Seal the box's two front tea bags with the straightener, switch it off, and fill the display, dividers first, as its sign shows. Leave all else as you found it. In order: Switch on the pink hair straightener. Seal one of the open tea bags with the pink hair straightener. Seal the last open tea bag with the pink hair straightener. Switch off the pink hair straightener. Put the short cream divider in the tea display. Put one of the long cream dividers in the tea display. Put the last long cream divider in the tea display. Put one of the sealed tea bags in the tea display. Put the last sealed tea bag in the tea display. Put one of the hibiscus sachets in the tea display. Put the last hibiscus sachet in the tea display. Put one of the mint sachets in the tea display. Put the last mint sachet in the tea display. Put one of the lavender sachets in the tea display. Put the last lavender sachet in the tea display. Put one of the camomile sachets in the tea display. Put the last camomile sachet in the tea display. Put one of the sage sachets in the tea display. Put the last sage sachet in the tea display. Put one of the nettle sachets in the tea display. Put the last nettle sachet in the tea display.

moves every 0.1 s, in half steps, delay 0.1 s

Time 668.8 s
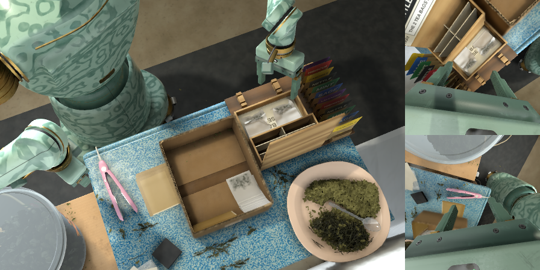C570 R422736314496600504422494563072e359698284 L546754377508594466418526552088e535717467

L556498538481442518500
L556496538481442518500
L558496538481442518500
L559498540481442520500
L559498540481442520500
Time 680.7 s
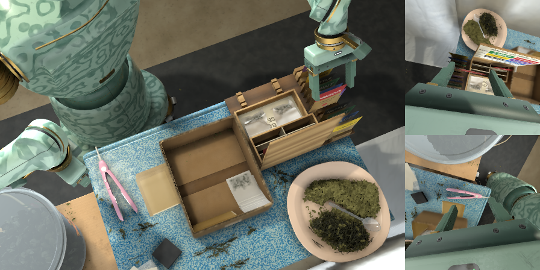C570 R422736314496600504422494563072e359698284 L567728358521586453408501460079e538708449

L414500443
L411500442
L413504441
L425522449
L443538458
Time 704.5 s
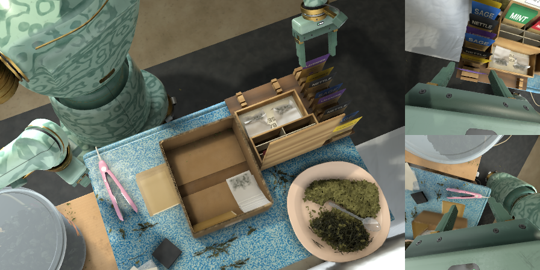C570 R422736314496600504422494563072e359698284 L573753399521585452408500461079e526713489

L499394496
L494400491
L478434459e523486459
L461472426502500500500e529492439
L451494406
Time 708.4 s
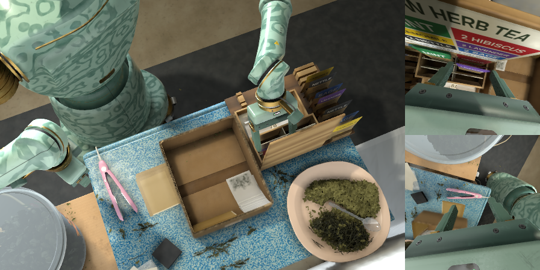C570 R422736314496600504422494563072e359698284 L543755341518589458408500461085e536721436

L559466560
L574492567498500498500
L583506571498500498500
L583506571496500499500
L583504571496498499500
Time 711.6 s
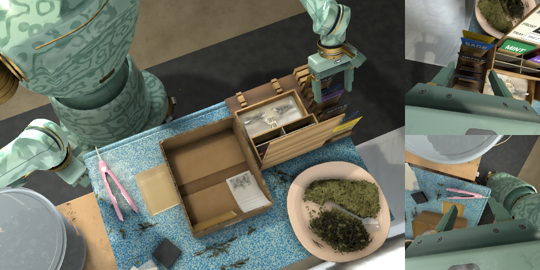C570 R422736314496600504422495563072e359698284 L581758374521586453408500461079e535722463

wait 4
L500480500
L500454500
L498424500
L498406500
L500398498e507452484
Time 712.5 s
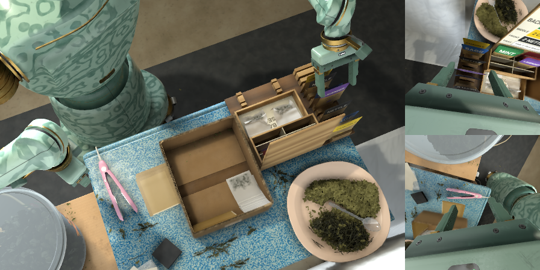C570 R422736314496600504422494563072e359698284 L581747374521586453408501461079e536719462

L495402495
L469430476
L438466453
L423490438502500502500
L418498434
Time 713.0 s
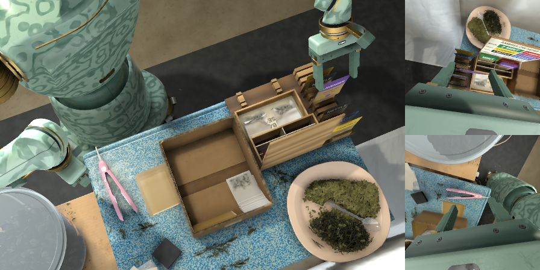C570 R422736314496600504422494563072e359698284 L571728365521586453408500461079e538709454

L416502435
L416500437
L416500437502500502500
L418504436
L428520443
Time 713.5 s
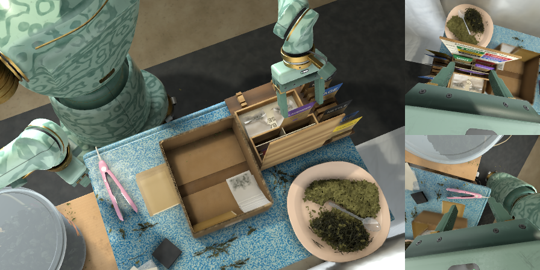C570 R422736314496600504422494563072e359698284 L551728349520587454408500460079e538707444

L441540457
L467556476
L488560492
L498540500
hold
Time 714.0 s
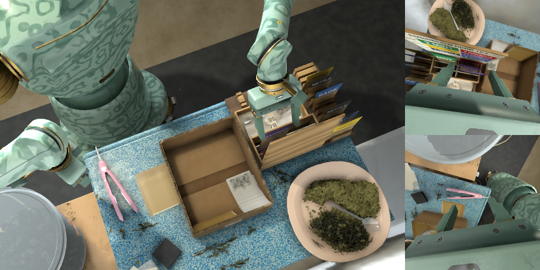C570 R422736314496600504422494563072e359698284 L541740341520587454408500460079e537712435

L500502502
hold
hold
hold
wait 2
L498514500502502502500
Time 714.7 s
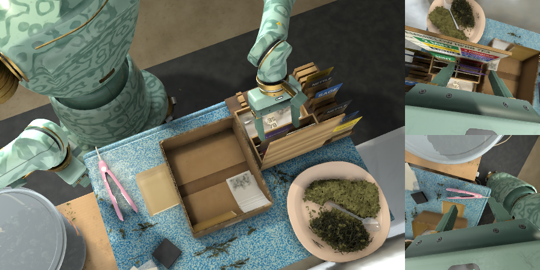C570 R422736314496600504422495563072e359698284 L541740341520587454408500460079e537713436

L496532501504502501500
L498554500504500501500
L500568500504500501500
L500564500
L500548500502500502500
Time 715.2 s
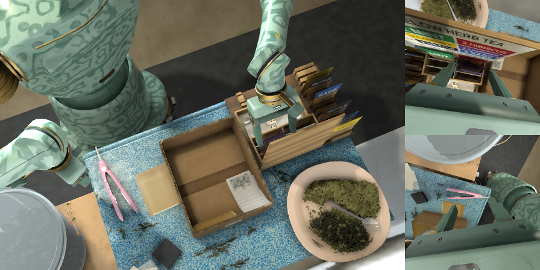C570 R422736314496600504422494563072e359698284 L541753341518589457408501461079e536719435

L498526500
L498510500
hold
hold
L500500502500500500506
hold
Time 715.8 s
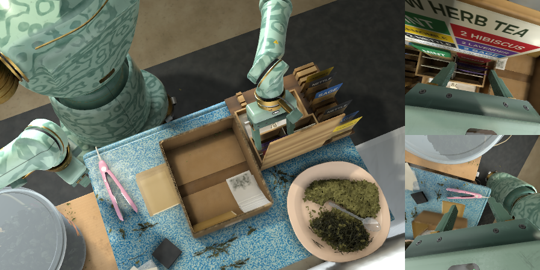C570 R422736314496600504422495563072e359698284 L541757341518589458408500461079e536721435

hold
hold
L505488513
L515466536498500498500
L532462559498500498504
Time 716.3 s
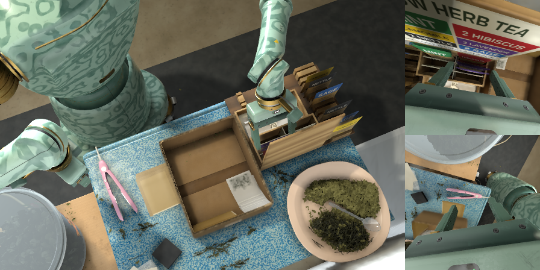C570 R422736314496600504422494563072e359698284 L542755343518589458408500461085e536719439

L545482577498500498500
L555500585498500498500
L560506588496500499500
L560504588
L560506588498500498500
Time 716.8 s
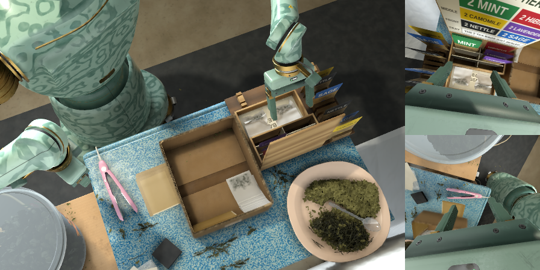C570 R422736314496600504422494563072e359698284 L556751364519587455408500461089e536718461

L560506586498500498500
L560506586496498499500
L552506580
L544504567498500498500
L531502545
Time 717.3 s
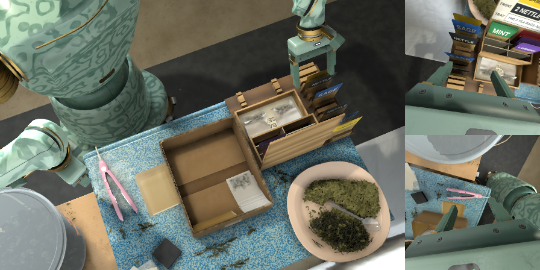C570 R422736314496600504422495563072e359698284 L569752384520586453408500461089e532717477

L518502527
L509502513
hold
hold
L498502500
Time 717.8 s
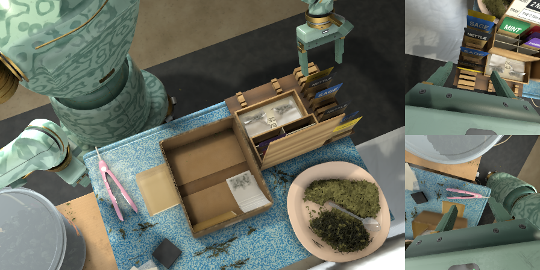C570 R422736314496600504422495563072e359698284 L574752391521585452408500461089e530716481

hold
hold
L500518500
L502532498
L501532496
L501524496
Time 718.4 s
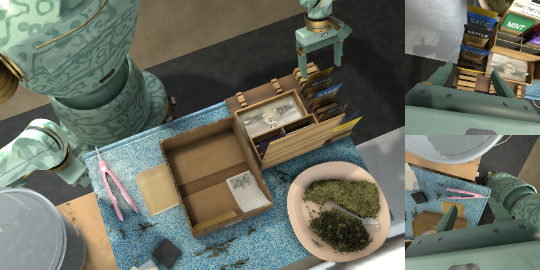C570 R422736314496600504422495563072e359698284 L574756391521585452408500461089e530717481

L500514500
hold
hold
L498500500500500500497
hold
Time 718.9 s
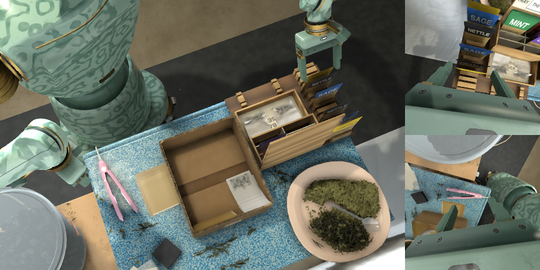C570 R422736314496600504422495563072e359698284 L575759390521586452408500461086e530718481

L500502500500500500497
hold
L498502500500500500497
L498500500
L500500500500500500497
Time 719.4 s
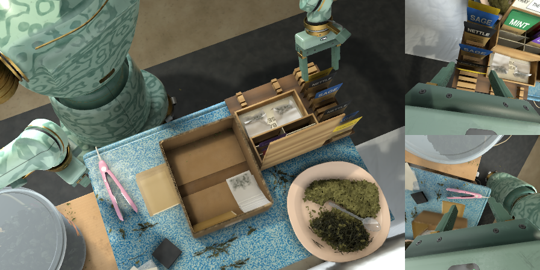C570 R422736314496600504422495563072e359698284 L574759390521586453408500461080e530718481

L500500500
hold
hold
L498478502
L500452500
L500424500
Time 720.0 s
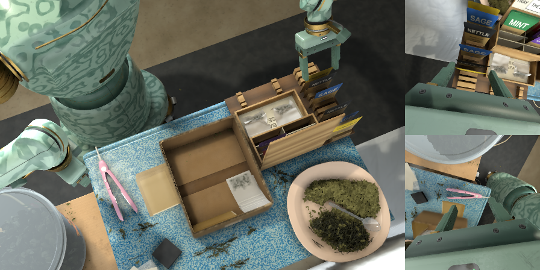C570 R422736314496600504422494563072e359698284 L575755390521586452408500461079e530716481

L500404500
L500394498
L496400491e515466471
L487434456
L478470421502500502500
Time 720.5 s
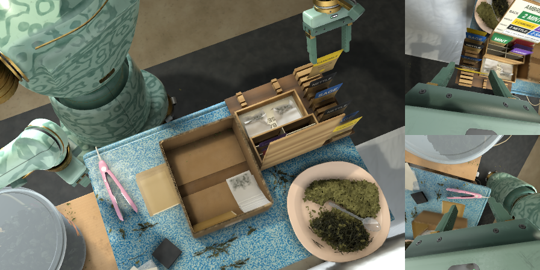C570 R422736314496600504422495563072e359698284 L574732389520585452408500461079e532711476

L472494399504500501500
L472500396504500501500
L472502397504500501500
L472506399
L474518409502500502500
